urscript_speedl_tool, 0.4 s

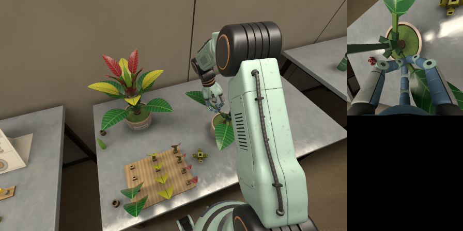R 222 625 519, 41 88 -25, -77 48 42, 2, tips 0 -4 144, 10 4 146, -12 5 146. Base. Head -20 53. Camera 811, 0 80 60, 100 0 0

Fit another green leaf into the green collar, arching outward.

speedl(in_tool([0.001, -0.003, 0.004, 0.00, 0.00, 0.00]), a=5)
rq_move(255)
set_thumb([0.000, 0.000, 0.000])
set_index([0.000, 0.000, 0.000])
set_middle([0.000, 0.000, 0.000])
set_base([0.000, 0.000, 0.000])
set_head([0.00, 0.00])
